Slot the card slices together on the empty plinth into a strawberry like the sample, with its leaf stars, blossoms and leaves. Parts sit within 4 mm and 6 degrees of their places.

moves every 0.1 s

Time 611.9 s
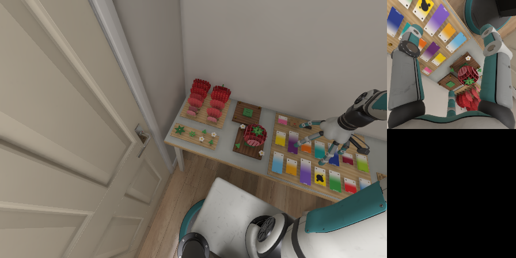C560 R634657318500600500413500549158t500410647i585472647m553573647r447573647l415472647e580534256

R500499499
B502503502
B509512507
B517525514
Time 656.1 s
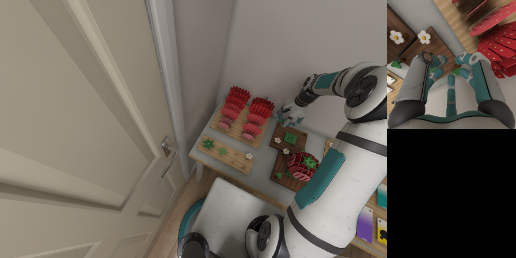C561 R620679359497600500551502586036t500474646i525492646m515521646r485521646l476492646e585552286

R464488467
R464490467500499499500
R464492466
R464493466
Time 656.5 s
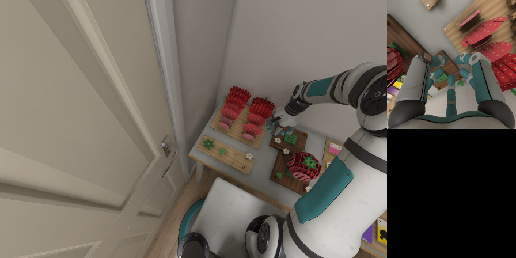C561 R602674343499600500550500586036t500474646i525492646m515521646r485521646l476492646e576541274

R464494466
R464496466500500499500
R463499466500499499500
R465503467
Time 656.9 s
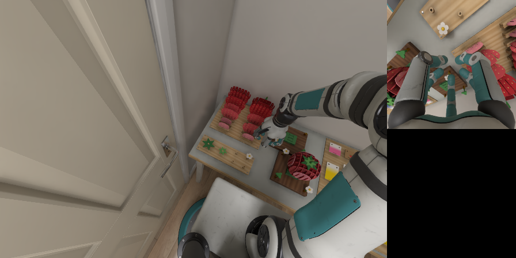C560 R588673330500600501550500587036t500474646i525492646m515521646r485521646l476492646e567534263

R468506470
R476511477
R485516485
R494516493
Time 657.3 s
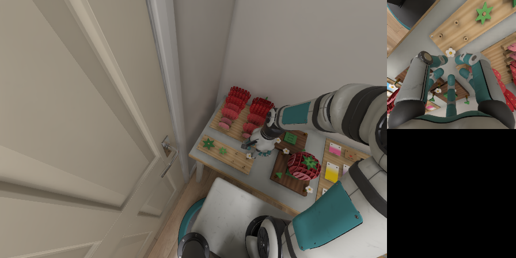C560 R575678319500600500550500587036t500474646i525492646m515521646r485521646l476492646e564532260

R499511498
R500506499500500500500
hold
hold
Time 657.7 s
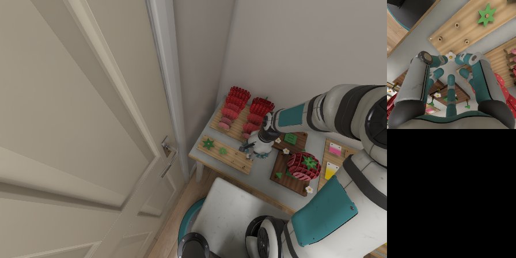C560 R574681318500600500549500587036t500474646i525492646m515521646r485521646l476492646e564534263

R501511498t500501500
R501522497i498501499m499499499r501499499l502501499
R500526497t500504498i494502498m496496498r503496498l505502498
R500524498t500501500i500501500m500501500r500501500l499500500
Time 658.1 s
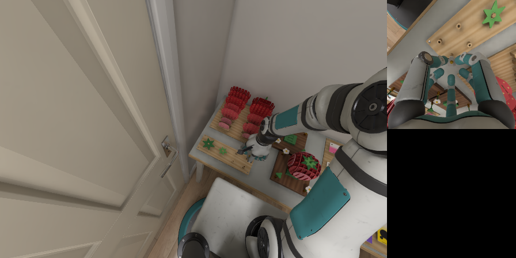C560 R574689317500600500550500587033t500475646i523492646m515520645r485520645l477492645e566537270

R500519498t500503499i497501499m498497499r502498499l503501499
R501513498i497501499m498497499r502498499l503501499
R501507499t500503499
Rt500498501i503499502m502502502r498503502l497499502
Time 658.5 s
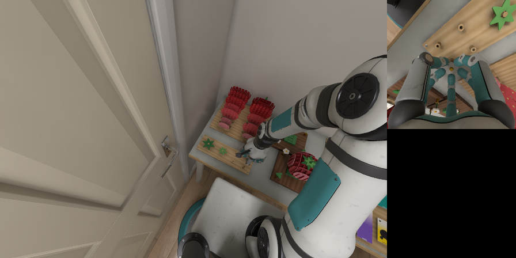C560 R574696317500600500550500587028t500478645i520494645m513518645r487518644l479493645e567540276

Rr498503502
Ri505498502r498503502
Ri502499501
hold
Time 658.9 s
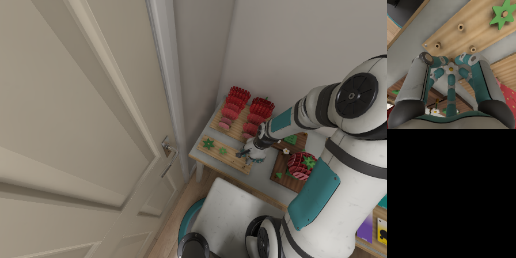C560 R574696317500600500549500587034t500475646i524492647m515520647r485520646l476492647e567540276

Rt500502500i497501500m498498500r501499500l502501500
Rt500505500i493502500m496495500r503496500l506502500
Rt500509501i490503500m494492500r505493501l509503500
Rt500511500i489504499m493491499r506491500l511503499
Rt500501500i498501499m499498499r503495500l502500499
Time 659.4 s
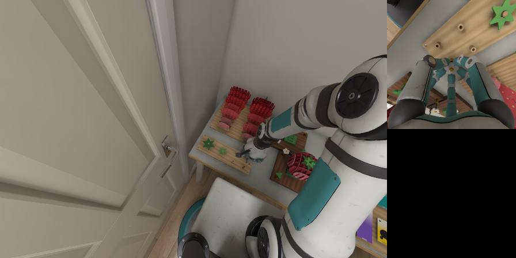C560 R574696317500600500549500587025t500480648i519494648m512517648r487517648l480494648e567540276

Rt500503497i494502496m496494496r503495496l506502496
R500497499t500504496i492502495m495493494r504494494l507502495
R501485499r504495495l507503496
R506475501500501500500i493502496m496494496
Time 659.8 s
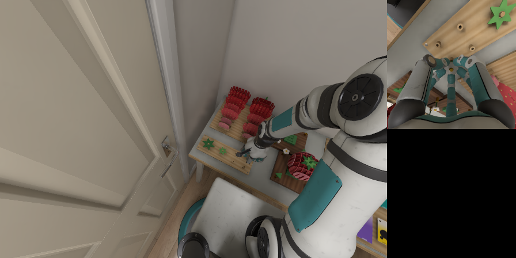C561 R574695317500600500549500587024t500480647i518494647m512516647r488516647l481494647e566539274

R520473506
R534476512
R543481516
R547485517
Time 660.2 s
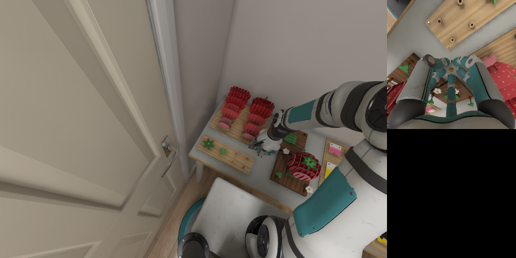C560 R587683323500600500550500586024t500480647i518494647m512516647r488517646l481494647e570536268

R548488517
R548490517
R548492517
R548493517
